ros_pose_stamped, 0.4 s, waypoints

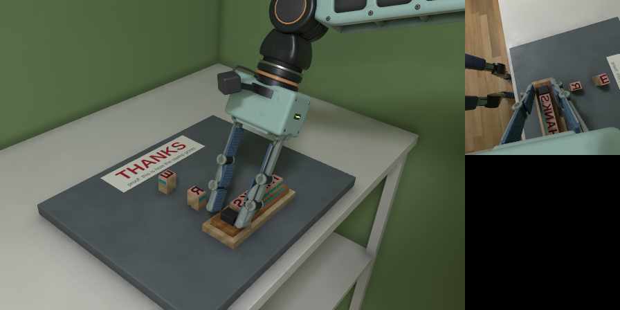R 557 -2 71, -14 42 -90, 95 32 1, 40. Camera 122 300 493, 70 -48 -54, -54 -84 6
pose: {position: {x: 0.5567, y: -0.0024, z: 0.0711}, orientation: {x: -0.566, y: -0.793, z: -0.133, w: 0.181}}
gripper: {position: 0.0402}

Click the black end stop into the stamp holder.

pose: {position: {x: 0.5515, y: -0.0024, z: 0.0989}, orientation: {x: -0.566, y: -0.793, z: -0.133, w: 0.180}}
